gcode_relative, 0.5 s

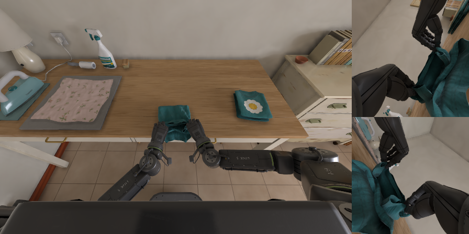R 464 -69 865, 81 8 -59, 48 49 73, 0, tips 11 33 104, 19 42 106, 2 41 107, -11 38 102, -24 40 91. L 451 62 865, 81 8 -59, -57 38 -73, 0, tips 12 -35 104, 18 -42 105, 4 -43 107, -10 -38 102, -24 -40 92. Base. Head 0 54. Camera 125 -1 1403, 58 0 -81, 0 -100 0

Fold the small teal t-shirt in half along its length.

T1 G91 G1 X1.0 Y-0.2 Z-0.8 A0.3 B-0.2 C-0.2 S0.0
T2 G91 G1 X0.0 Y0.0 Z0.0 A-0.1 B-0.2 C0.0 S0.0
